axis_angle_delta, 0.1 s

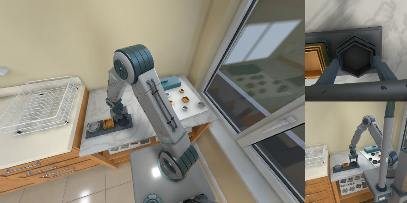R 430 248 58, 0 0 -100, 0 -100 0, 71. Base. Head -15 51. Camera -3 130 736, 61 -17 -77, -26 -96 0

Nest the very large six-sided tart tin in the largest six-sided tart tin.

position: -0.1 0.0 0.1; gripper: 8.6
base: 0.0 0.0 0.0
head: 0.1 0.0
